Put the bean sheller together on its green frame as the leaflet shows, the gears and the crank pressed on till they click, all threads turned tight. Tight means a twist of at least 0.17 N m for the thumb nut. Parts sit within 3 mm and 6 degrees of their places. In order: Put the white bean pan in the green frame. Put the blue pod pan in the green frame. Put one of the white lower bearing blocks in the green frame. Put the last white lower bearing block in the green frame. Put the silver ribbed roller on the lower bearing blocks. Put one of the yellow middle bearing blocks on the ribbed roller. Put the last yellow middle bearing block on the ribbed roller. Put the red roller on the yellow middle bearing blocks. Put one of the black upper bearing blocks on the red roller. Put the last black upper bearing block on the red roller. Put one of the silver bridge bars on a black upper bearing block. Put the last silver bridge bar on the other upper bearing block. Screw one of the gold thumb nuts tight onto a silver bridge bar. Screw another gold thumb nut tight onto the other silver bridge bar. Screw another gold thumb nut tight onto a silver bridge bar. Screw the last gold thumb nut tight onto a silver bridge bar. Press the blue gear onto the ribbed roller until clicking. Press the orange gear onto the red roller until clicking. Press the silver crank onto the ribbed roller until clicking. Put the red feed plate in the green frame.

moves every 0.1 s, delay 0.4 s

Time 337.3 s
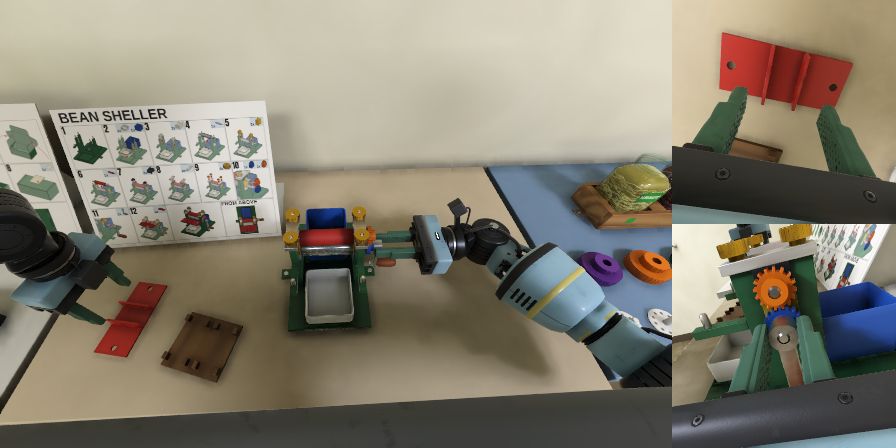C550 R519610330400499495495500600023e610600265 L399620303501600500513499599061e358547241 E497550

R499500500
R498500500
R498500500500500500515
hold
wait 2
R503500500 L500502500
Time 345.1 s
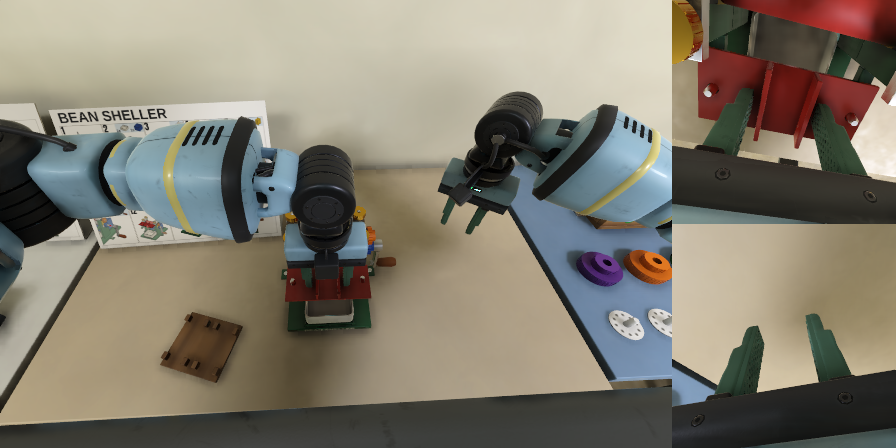C550 R559607339500600500414500551038e616561287 L497607309501600499600499506052e420543299 E497550

L448485498
L447489497
L446491497
L446493497e455498467
L446495497e458498464
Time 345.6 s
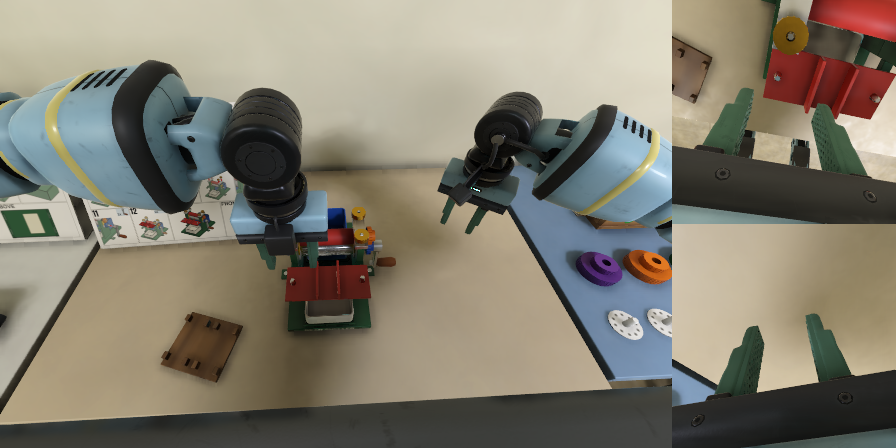C550 R559607339500600500414500551038e616561287 L478592308502600499600498506052e399536292 E497550

L446496497e460501461
L449497497499500500500e466503462
L456498498e474503467
L469499499
L486499500
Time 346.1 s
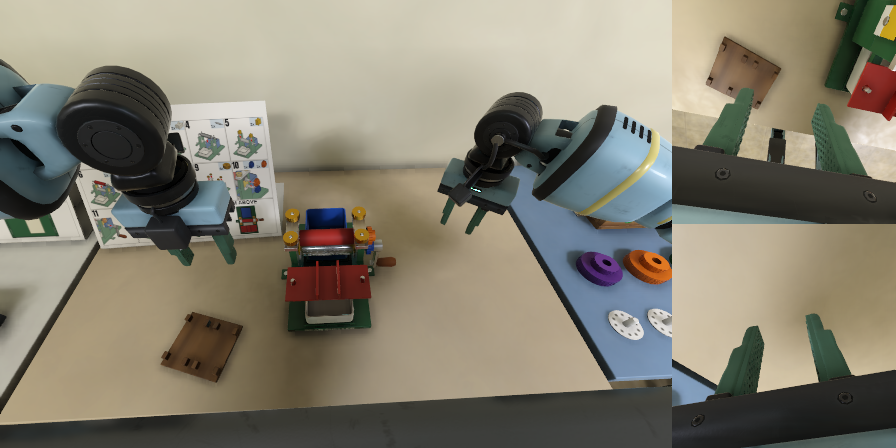C550 R560607339500600500414500551038e616561287 L448588306502600499600498506052e375536272 E497550

hold
hold
hold
hold
hold
